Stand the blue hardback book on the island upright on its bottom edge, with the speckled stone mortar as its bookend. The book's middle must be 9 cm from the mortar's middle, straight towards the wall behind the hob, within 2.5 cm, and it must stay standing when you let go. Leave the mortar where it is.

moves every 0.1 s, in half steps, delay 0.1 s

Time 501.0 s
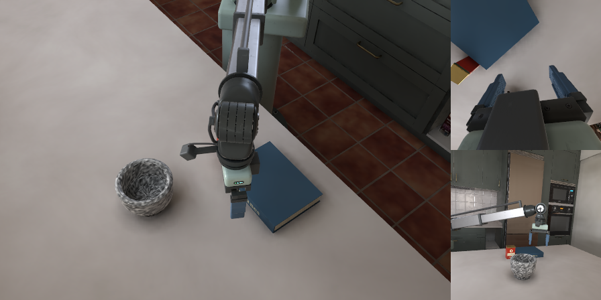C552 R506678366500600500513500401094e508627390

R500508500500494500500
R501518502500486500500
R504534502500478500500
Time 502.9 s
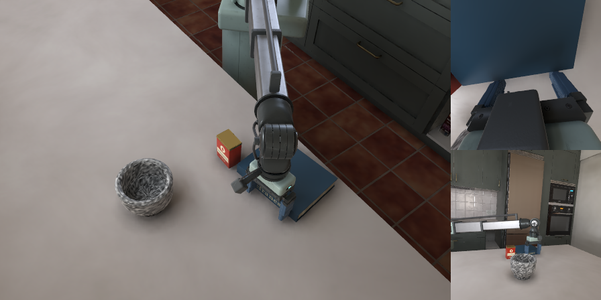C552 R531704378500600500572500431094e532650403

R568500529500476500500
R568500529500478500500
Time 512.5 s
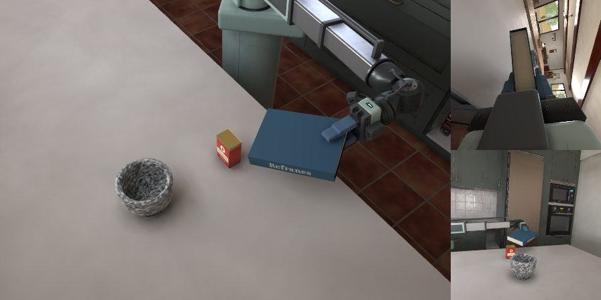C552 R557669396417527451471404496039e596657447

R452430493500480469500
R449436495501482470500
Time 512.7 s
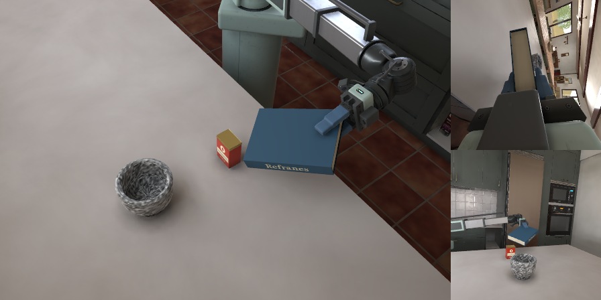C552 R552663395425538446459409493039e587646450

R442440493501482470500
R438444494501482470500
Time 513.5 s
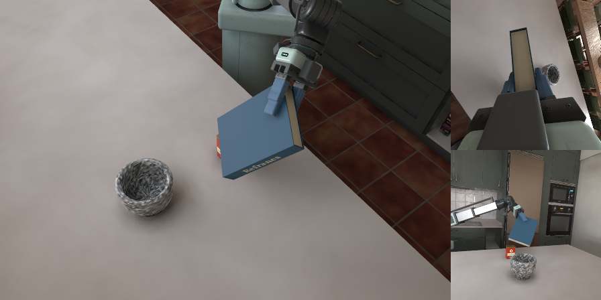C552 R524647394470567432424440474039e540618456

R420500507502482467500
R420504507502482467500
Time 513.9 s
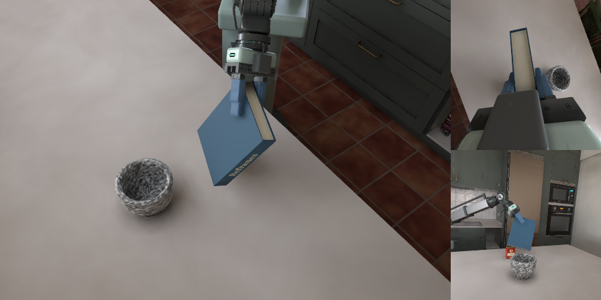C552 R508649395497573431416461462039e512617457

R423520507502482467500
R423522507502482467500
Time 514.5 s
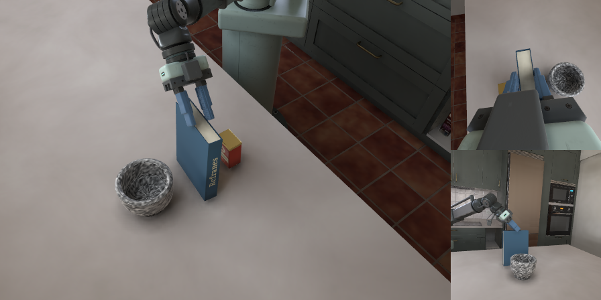C552 R485656396536567435417492445034e472626456

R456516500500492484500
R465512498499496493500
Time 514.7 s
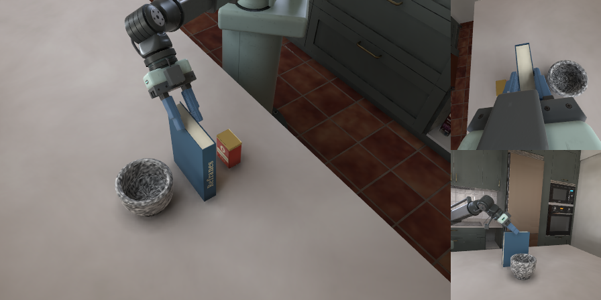C552 R480658396543565437418499443034e465628454

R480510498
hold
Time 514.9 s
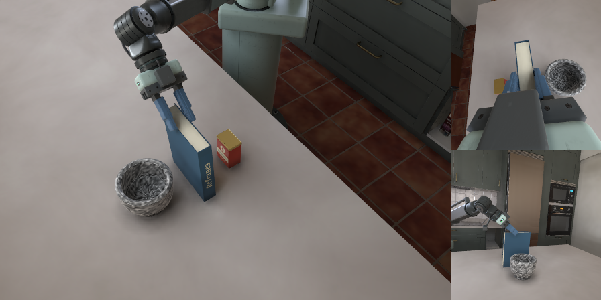C552 R478658396545564437418501442035e462628454

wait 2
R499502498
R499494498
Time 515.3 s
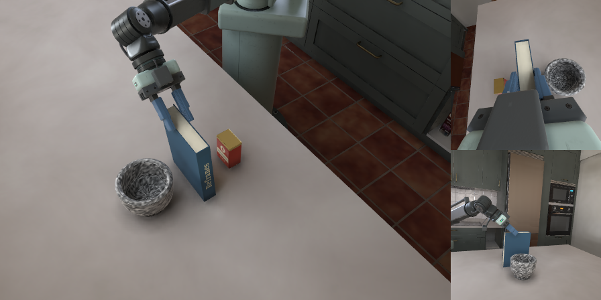C552 R478658396545564438418501442035e461628454

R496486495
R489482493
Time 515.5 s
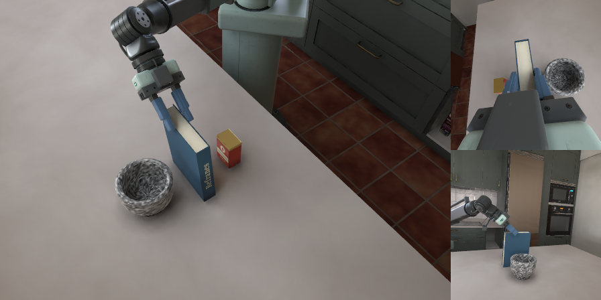C552 R478657396545565438419500442035e461627454

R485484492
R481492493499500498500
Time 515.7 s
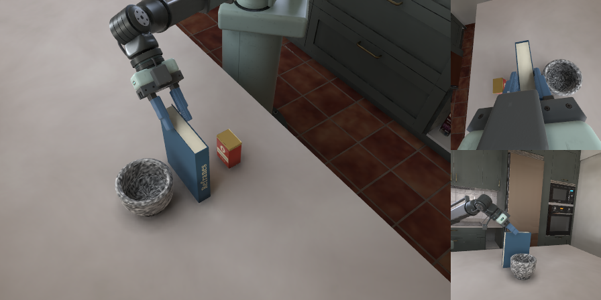C552 R476656395543565438419499442034e460626453

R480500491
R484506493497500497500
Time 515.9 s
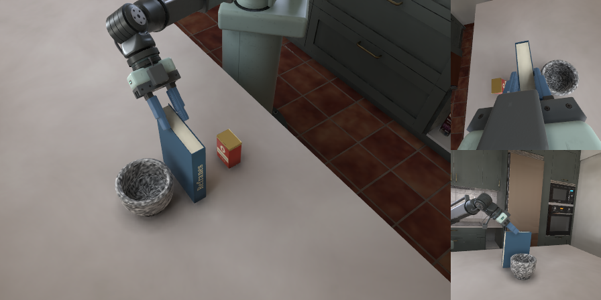C552 R474656394544565438419499442034e458626452

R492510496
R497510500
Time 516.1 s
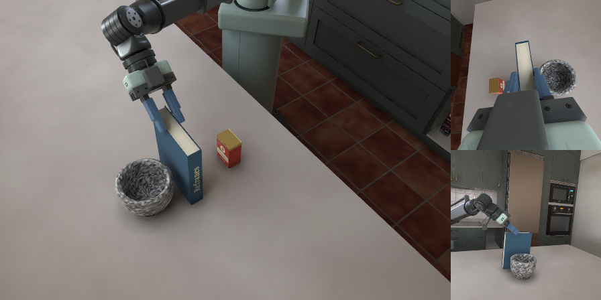C552 R473656394544564437419499442034e457627452

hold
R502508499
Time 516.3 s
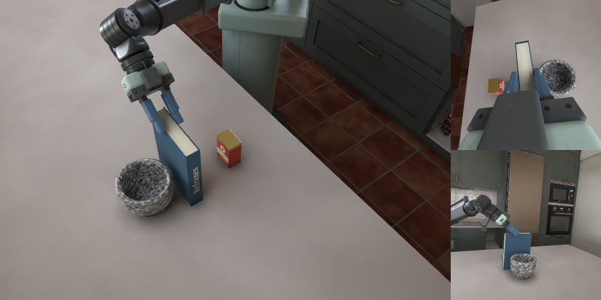C552 R473657394545563437419499442034e456628452

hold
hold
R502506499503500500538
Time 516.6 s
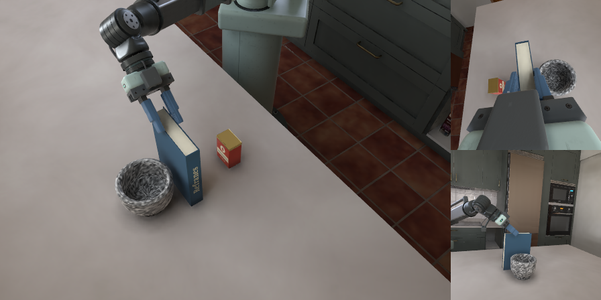C552 R472657394545563437419499442034e456628452

R500502500
hold
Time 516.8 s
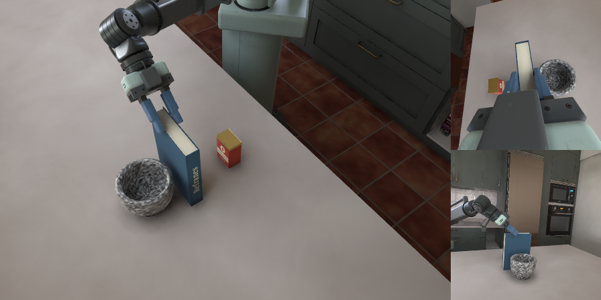C552 R472657394545563437419500442036e456628452

hold
hold
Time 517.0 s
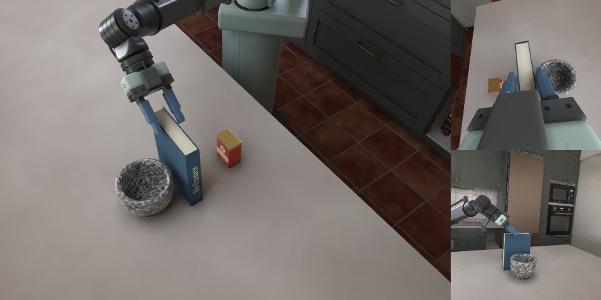C552 R472657394545563437419500442054e456628452

R501500502
hold
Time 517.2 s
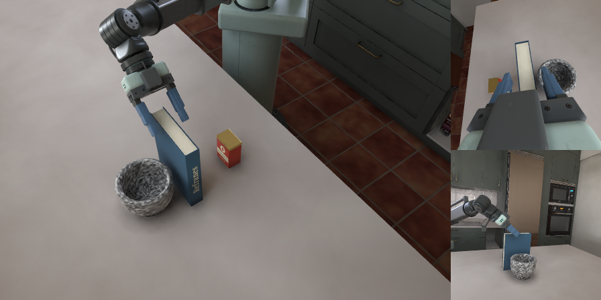C552 R473657394545564437419500442072e456628452

hold
hold
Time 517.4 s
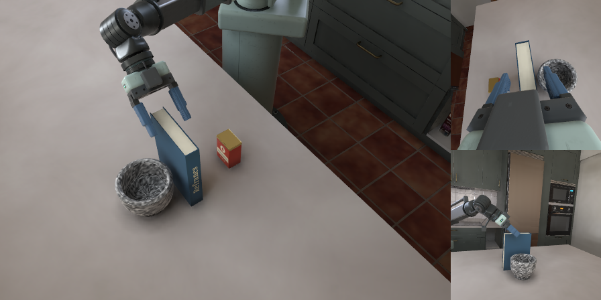C552 R473657394545564437419500442072e457628452

hold
R492490509
R484478521
R472460539
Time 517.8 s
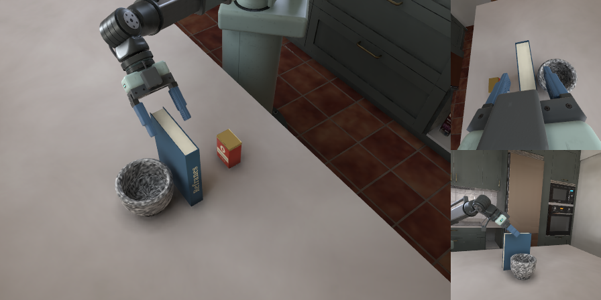C552 R472656395545564437419500442072e455626454

R464448551
R456436560
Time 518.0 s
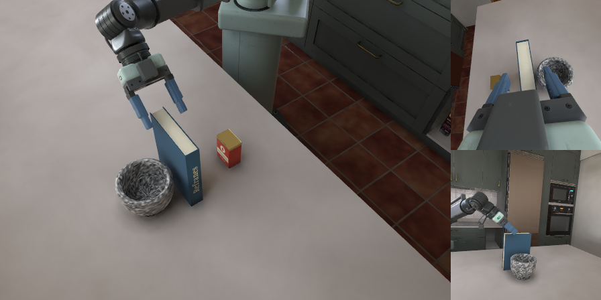C552 R469651400545564437419500442072e452621458

R457430561
R461430556
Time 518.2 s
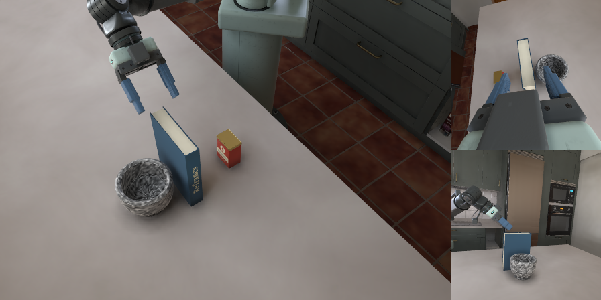C552 R464645406545564437419500442072e448615464

R467432548
R476450533
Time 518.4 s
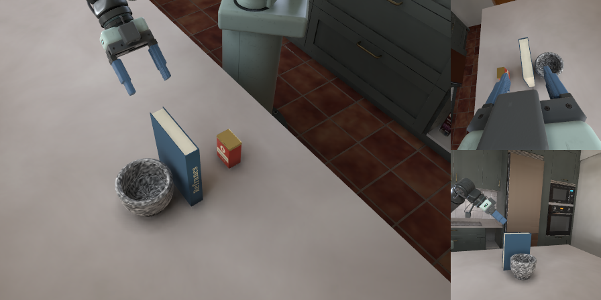C552 R460637412545564437419500442072e445609469

R484466521
R491482510
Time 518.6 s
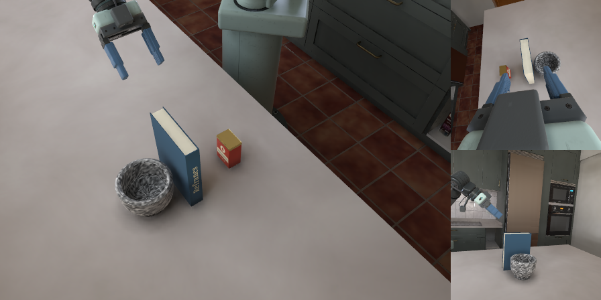C552 R458633415545564437419500442072e444605471

hold
hold
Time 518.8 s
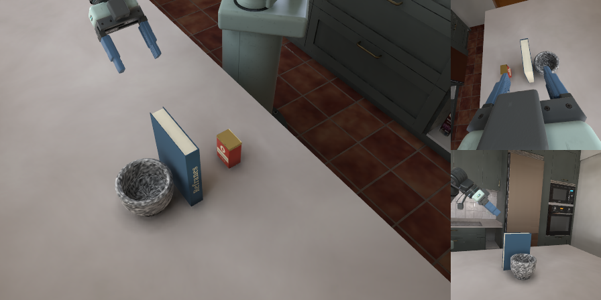C552 R457631416545564437419500442072e443605471

hold
hold
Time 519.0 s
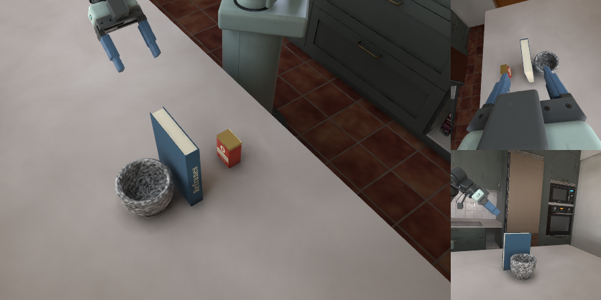C552 R457631416545564437419500442072e443605471

hold
hold
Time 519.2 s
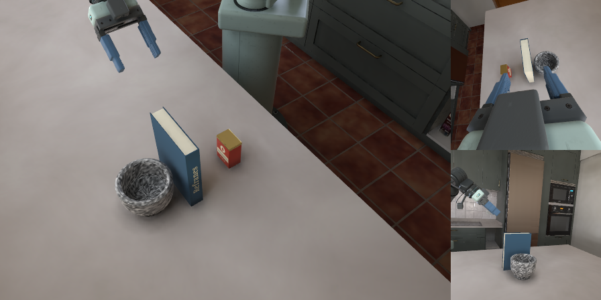C552 R457631416545564437419500442072e443605471

hold
hold
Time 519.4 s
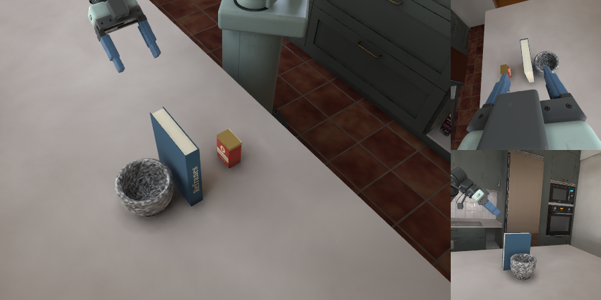C552 R457631416545564437419500442072e443605471

hold
hold
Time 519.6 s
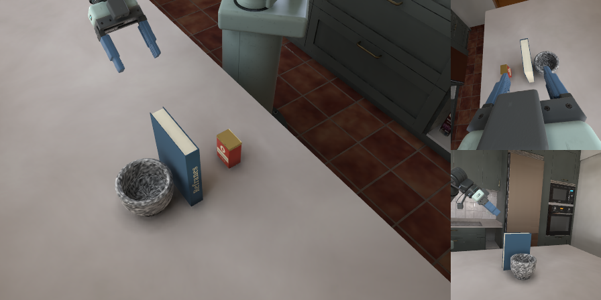C552 R457631416545564437419500442072e443605471

done
